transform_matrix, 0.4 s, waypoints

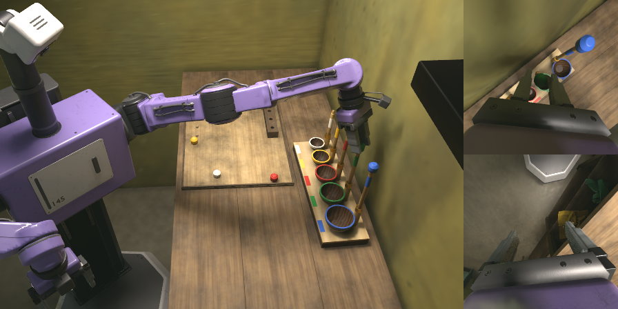R 355 -161 182, 0 0 -100, 0 100 0, 94. L 560 642 266, 41 2 -91, 4 -100 0, 36. Base. Camera 930 -194 1058, -52 49 -70, 68 73 0
right matrix: -1.000 0.000 0.000 0.355 0.000 1.000 0.000 -0.161 0.000 0.000 -1.000 0.182; gripper: 0.094
left matrix: 0.911 0.039 0.411 0.560 0.034 -0.999 0.019 0.642 0.412 -0.004 -0.911 0.266; gripper: 0.036
base: 0.000 0.000 0.000

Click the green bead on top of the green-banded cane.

left matrix: 0.911 0.040 0.411 0.567 0.035 -0.999 0.019 0.643 0.412 -0.003 -0.911 0.297
